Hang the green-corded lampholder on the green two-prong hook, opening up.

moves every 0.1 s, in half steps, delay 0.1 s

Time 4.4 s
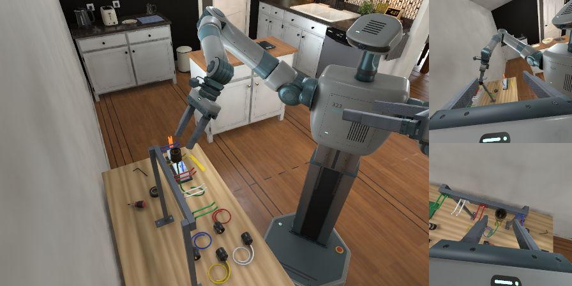C539 R465649434451581468446500584072e493580539 L579589388440526576580520556128e658647341

hold
hold
R504496501
R507494503
hold
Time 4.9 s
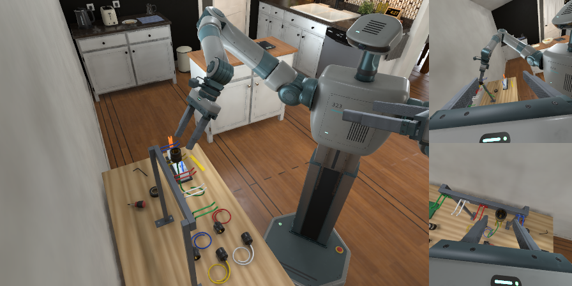C539 R465649434451581468446500584072e493580539 L579589387440526576580520556128e658647341

R507494503
hold
hold
hold
R495510497502500500497
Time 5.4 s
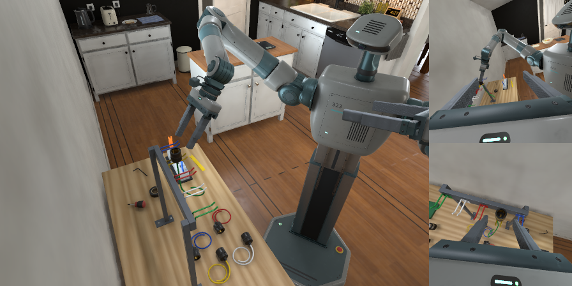C539 R465649434451581468446500584072e493580539 L579589388440526576580520556128e658647341

R488524492502500500494
R477542484
R470554479500500500496
R467556478
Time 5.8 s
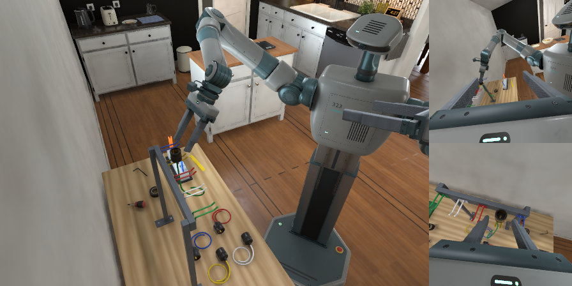C539 R463653432451582469446499584062e492581537 L579589388440526576580520556128e658647341

R470554481500500500496
R477544484
R482534489
R488520492
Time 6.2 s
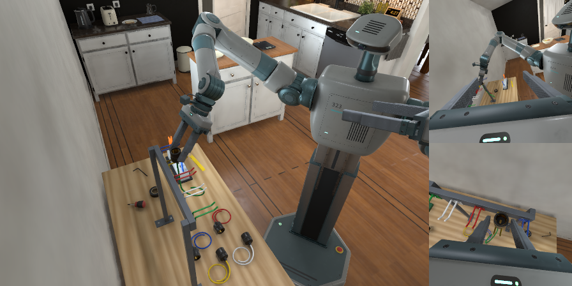C539 R457662429451582470446499584058e488584533 L579589388440526576580520556128e658647341

hold
hold
R504498501498500500460
R504498501500500500460
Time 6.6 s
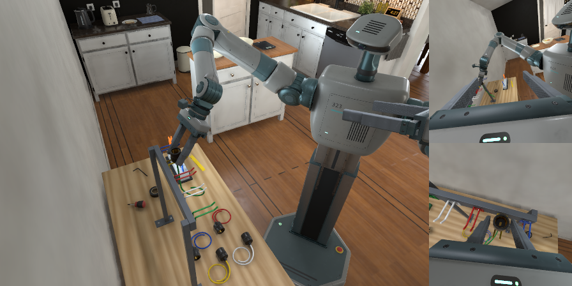C539 R456664428451582469446500584058e487585531 L579589388440526576580520556128e658647341

R504498501500500500460
R504498501500500500490
R504494501500500500490
R504484501500500500490
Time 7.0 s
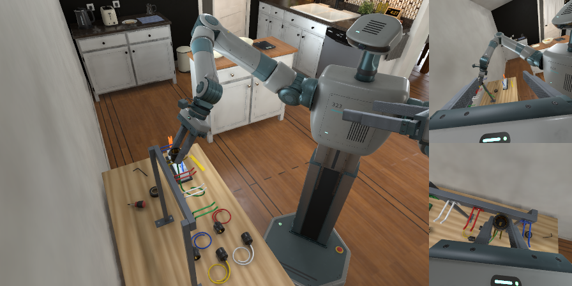C539 R456664428451582469446500584039e487585531 L579589388440526576580520556128e658647341

R502470502
R502458502
R504456501
R504466501
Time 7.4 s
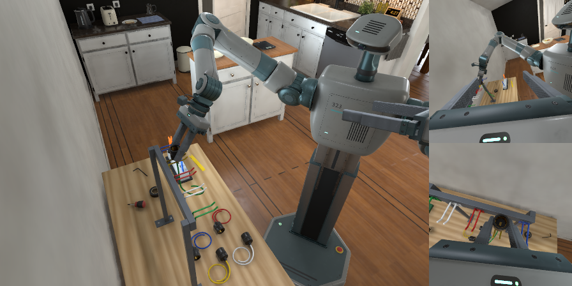C539 R456660428452582469446500584039e488584532 L579589388440526576580520556128e658647341

hold
hold
hold
hold
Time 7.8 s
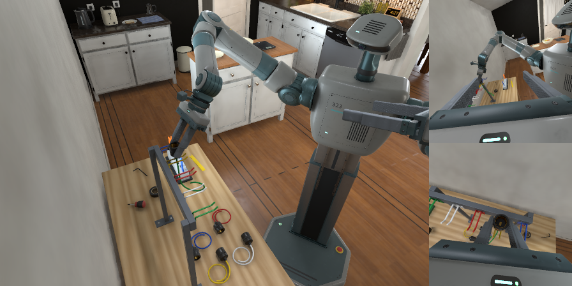C539 R456657428451582469446500584039e489582532 L579589388440526576580520556128e658647341

hold
hold
hold
hold
R520498510
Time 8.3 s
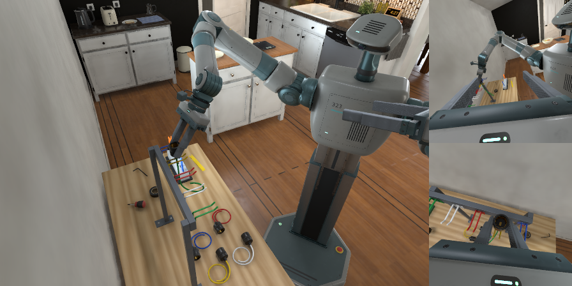C539 R456657428451582469446500584039e489582532 L579589388440526576580520556128e658647341

R540498519
R565496533
R584496537
R601496530
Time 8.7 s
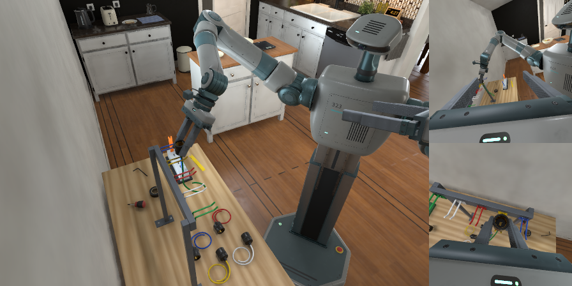C539 R462657431451582469446500584039e490582534 L579589388440526576580520556128e658647341

R608498513500498500500
R604498469500496500500
R596500425502492500500
R587500390502490498500
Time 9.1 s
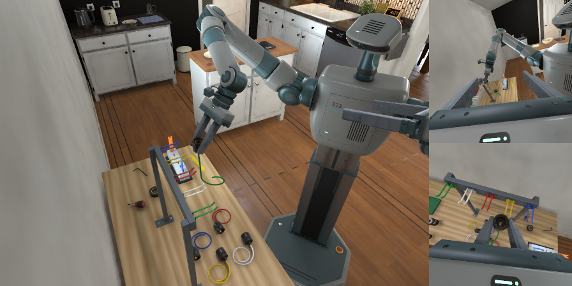C539 R477657431451581468445500584039e493578534 L579589388440526576580520556128e658647341

R584500371500490498500e506464346
R583500365500488498500e486502348
R579500365498488498500e472532351
R577500366498488498500e472548351
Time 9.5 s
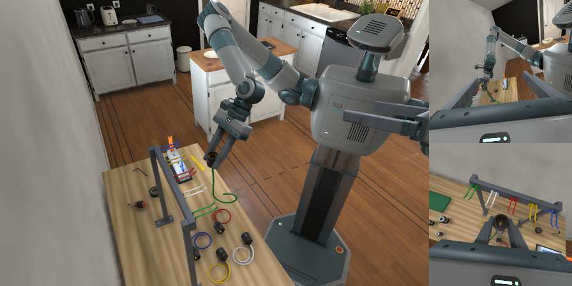C539 R490657411453582467441499581039e495569511 L579589387440526576580520556128e658647341

R573498366498490498500e477554354
R559498369498490498500e491546365
R541498379498492498500
R506498403
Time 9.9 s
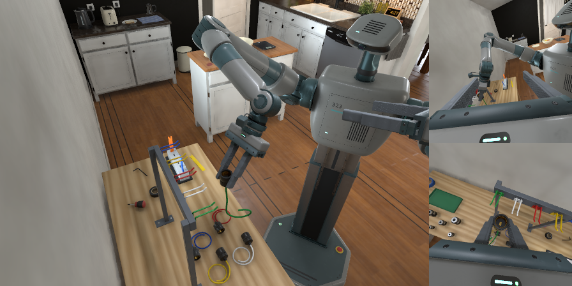C539 R500657391455582465437499578039e491576488 L579589388440526576580520556128e658647341

R475496429498496500500
R453496454
R441496466
R436496471
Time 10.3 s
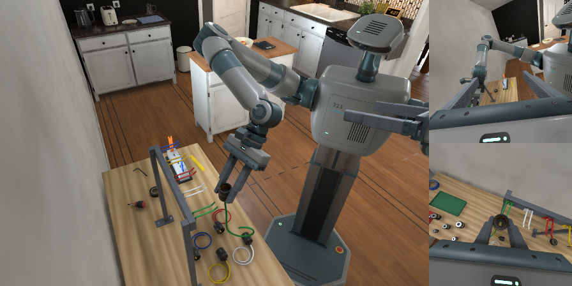C539 R497657379456582464435499576039e492578478 L580589387440526576580520556128e658647341

R438498473e484526493
R442504474
R451508477
R465518484
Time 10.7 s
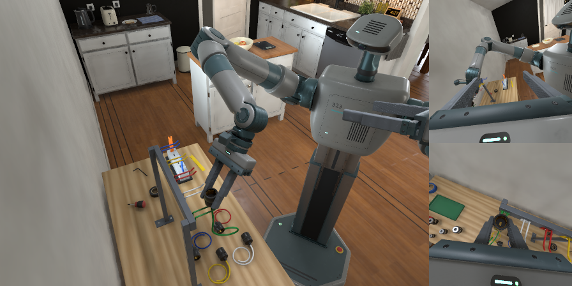C539 R486657374456582463435500576039e490581478 L579589387440526576580520556128e658647341

R480524491498500500500
R494528499
R500528502
R502520502
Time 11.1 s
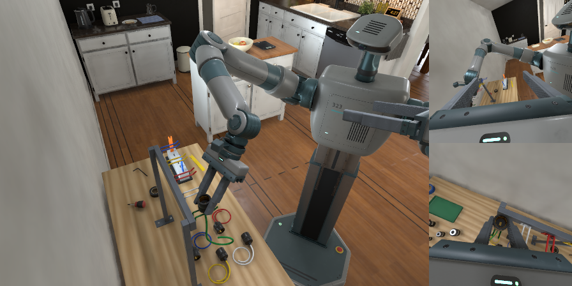C539 R483662372456582463435500576039e489584477 L579589387440526576580520556128e658647341

hold
hold
hold
hold
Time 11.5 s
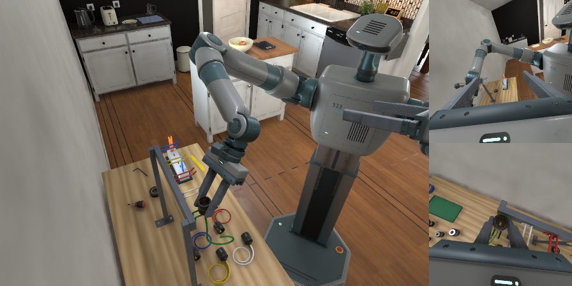C539 R483664372456582463435500576039e488585476 L579589388440526576580520556128e658647341

hold
hold
hold
hold
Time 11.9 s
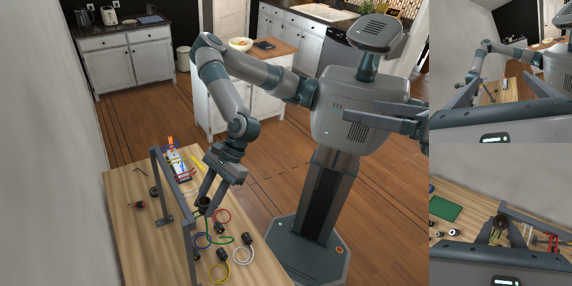C539 R483664372456582463435500576039e488585476 L579589388440526576580520556128e658647341

hold
R502500502500500500525
hold
hold
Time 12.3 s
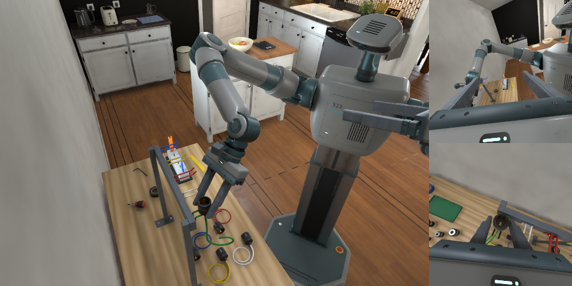C539 R483664372456582463435500576063e488585476 L579589388440526576580520556128e658647341

hold
R505492505
R510482510
R519464517500500500505
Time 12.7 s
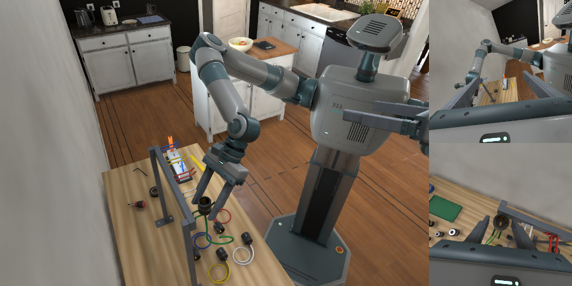C539 R483664372456582463435500576064e488585476 L579589387440526576580520556128e658647341

R531442527e508478519
R541424535500500500503
R548414540
R548416540
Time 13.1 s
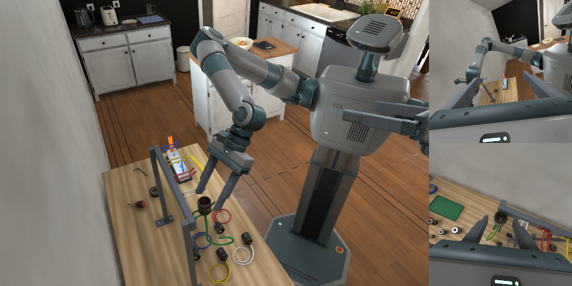C539 R487655376456582462435500576070e490582480 L579589387440526576580520556128e658647341

R539428535
R529446525
R517468515
hold
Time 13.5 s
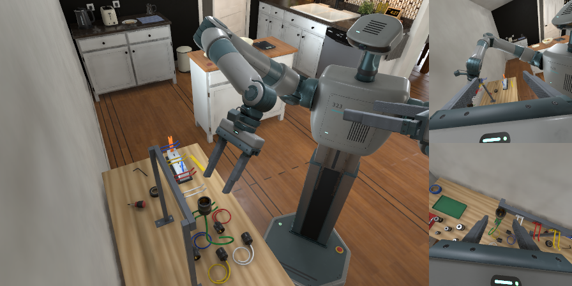C539 R493644381456582462435500576070e493575485 L580589388440526576580520556128e658647341

hold
hold
hold
hold
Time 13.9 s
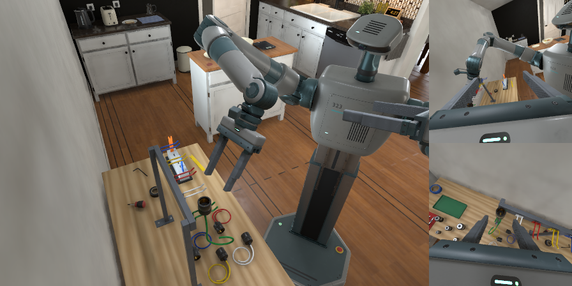C539 R494644381456582463435500576070e493574485 L579589387440526576580520556128e658647341

hold
R503498504
hold
hold
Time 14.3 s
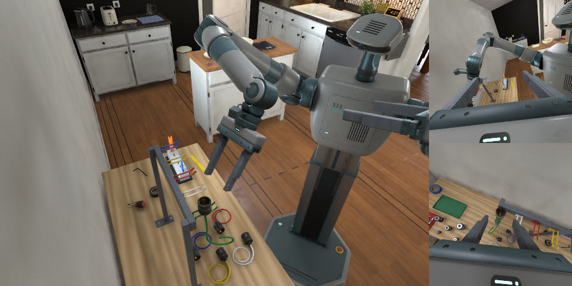C539 R494643382456582463435500576070e493574485 L579589388440526576580520556128e658647341

hold
hold
hold
hold
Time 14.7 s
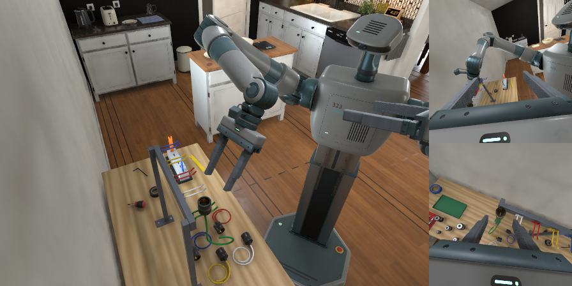C539 R494643382456582463435500576070e493574485 L579589387440526576580520556128e658647341

done
